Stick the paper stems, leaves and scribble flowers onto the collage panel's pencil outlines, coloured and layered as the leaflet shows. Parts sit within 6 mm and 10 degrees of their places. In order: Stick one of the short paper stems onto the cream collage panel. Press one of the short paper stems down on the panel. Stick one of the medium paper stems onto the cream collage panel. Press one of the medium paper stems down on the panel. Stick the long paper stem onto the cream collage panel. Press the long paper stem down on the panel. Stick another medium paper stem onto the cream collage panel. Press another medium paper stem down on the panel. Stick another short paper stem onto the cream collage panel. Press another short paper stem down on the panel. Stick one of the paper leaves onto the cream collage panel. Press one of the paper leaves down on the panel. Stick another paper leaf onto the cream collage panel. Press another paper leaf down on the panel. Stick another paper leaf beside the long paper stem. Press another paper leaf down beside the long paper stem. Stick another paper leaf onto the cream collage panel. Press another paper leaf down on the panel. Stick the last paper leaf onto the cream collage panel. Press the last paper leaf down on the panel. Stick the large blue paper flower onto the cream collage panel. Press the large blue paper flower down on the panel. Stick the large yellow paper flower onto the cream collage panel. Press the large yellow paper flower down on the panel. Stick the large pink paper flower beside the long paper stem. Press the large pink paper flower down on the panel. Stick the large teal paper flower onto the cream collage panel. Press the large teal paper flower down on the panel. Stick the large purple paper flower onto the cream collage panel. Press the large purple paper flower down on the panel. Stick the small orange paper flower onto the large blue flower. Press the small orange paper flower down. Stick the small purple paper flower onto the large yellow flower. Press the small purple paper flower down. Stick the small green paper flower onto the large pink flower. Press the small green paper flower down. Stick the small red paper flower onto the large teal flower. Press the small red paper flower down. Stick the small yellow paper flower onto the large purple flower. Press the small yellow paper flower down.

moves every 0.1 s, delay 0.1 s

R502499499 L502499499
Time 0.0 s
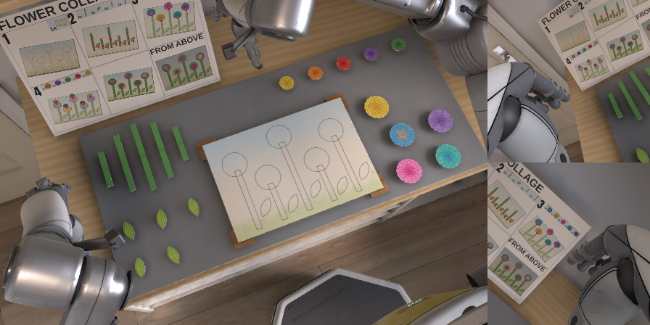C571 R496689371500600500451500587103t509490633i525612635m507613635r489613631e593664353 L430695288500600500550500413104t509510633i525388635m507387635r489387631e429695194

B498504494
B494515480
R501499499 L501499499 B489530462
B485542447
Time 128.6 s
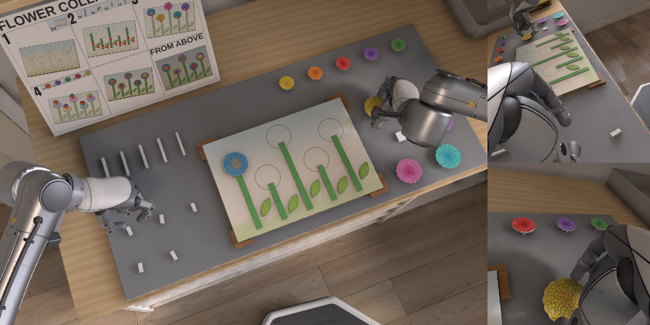C571 R578762371473596510531499595028t515519622i517581623m507547580r489544571e667706315 L445732295512596474409500459009t517467622i518431624m507453580r489457571e405685215

Rt500503500i501495499m500500499r500500499
Rt500503500i501494499m500500496r500500497
R500499499t500504500
R500496499t500504500m500500497r500500497
R500493499m500500497r500500497
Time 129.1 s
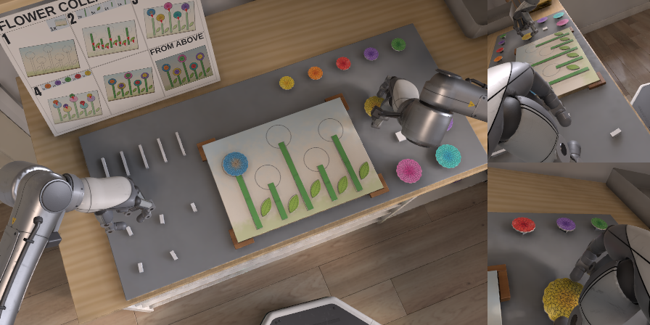C571 R577761370473596510531499595028t515519623i517581623m507547577r489544569e667706315 L445732295512596474409500459009t517467622i518431624m507453580r489457571e405685215

Rm500500497r500500497
R501497499
Rm500500497r500501497
hold
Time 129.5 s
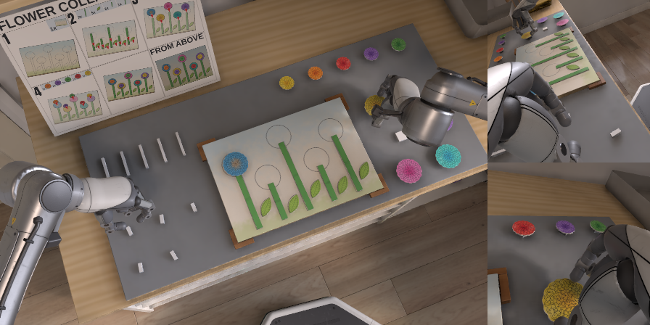C571 R577760370473596510531499595028t514519623i517581623m507547574r489544566e666705315 L445732295512596474409500459009t517467622i518431624m507453580r489457571e405685215

R500498499
R499492498
R496485496
R486482489500499500500
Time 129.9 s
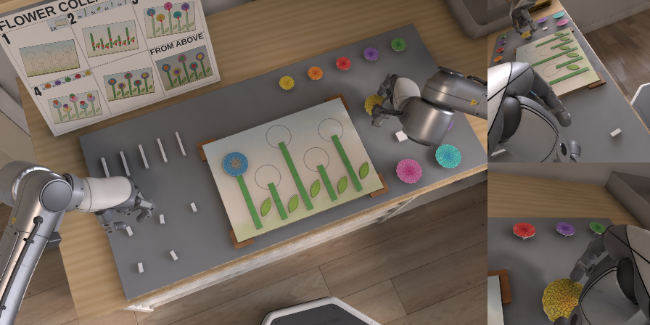C571 R577758370473596510531499595028t514519623i517581623m507547572r489545563e666705315 L445732295512596474409500459009t517467622i518431624m507453580r489457571e405685215

R474483481
R464489475500498500500
R459494472
R458498470499498499500i500496499r500501500
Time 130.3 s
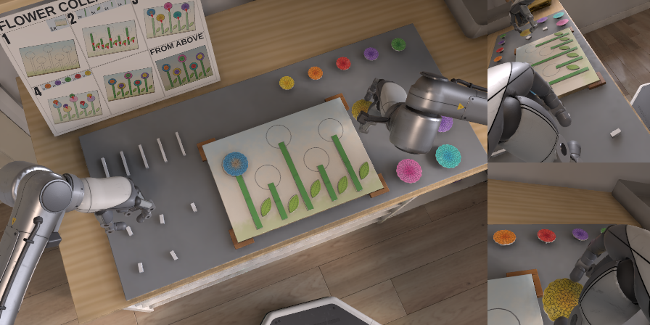C571 R566753363473596509530499596028t514519623i517581623m507547572r489545563e660703319 L445732295512596474409500459009t517467622i518431624m507453580r489457571e405685215

R457499470
R457499470500498500500
R457499470
R458499470e453507513
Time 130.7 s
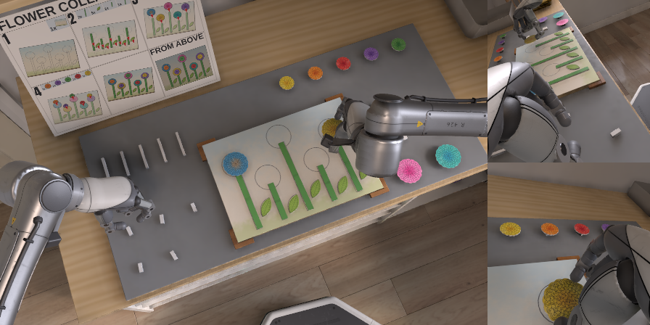C571 R548752351473596508528499596028t514519623i517581623m507547572r489546563e643704326 L444732295511596474409500459009t517467622i518431624m507453580r489457571e405685215

R458500470499499500500e452508511
R458499471500498500500e450504507
R458499470500498500500e448489505
R458501470500498500500e447480502
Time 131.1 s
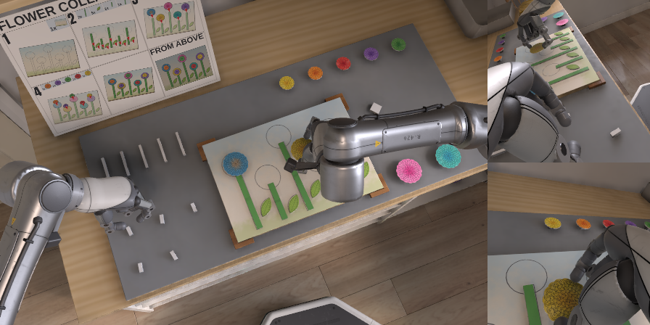C571 R530752339473596508526500597028t514519623i517581623m507547572r489546563e623706331 L444732295512596474409500459009t517467622i518431624m507453580r489457571e405685215

R460506471e451482499
R468509477500498501500e459492497
R479514484e472506498
R489514492
